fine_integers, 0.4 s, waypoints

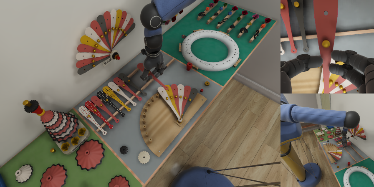R 730 -227 879, 2 -1 -100, -15 -99 1, 13, tips 0 -20 159, 15 17 160, -15 14 160. Base. Camera 377 166 1590, 40 -32 -86, -72 -69 -8
72979,-22731,87889,31243,-2356,246,1333,0,-2033,15876,1517,1656,16028,-1517,1444,15979,0,0,0

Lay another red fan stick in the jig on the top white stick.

57426,-19249,87258,31096,-4047,120,0,0,-1775,15760,1517,1430,15950,-1517,1409,15957,-1,-2,-5
